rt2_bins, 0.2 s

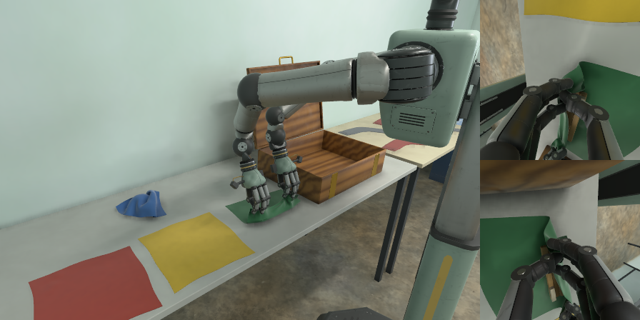R 423 5 59, -41 11 -91, -86 29 42, 0, tips 0 -5 141, 23 -10 141, 0 9 149, -23 -12 140. L 458 170 57, -42 10 -90, 87 -23 -43, 0, tips 0 8 144, 23 10 141, 0 -8 148, -23 7 141. Base. Camera -56 1012 684, 53 -74 -41, -81 -59 2

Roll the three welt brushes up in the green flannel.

0 131 127 128 127 133 131 255 128 128 128 128 128 128 128 128 128 128 128 128 132 128 127 129 131 128 255 128 128 128 128 128 128 128 128 128 128 128 128 128 128 128
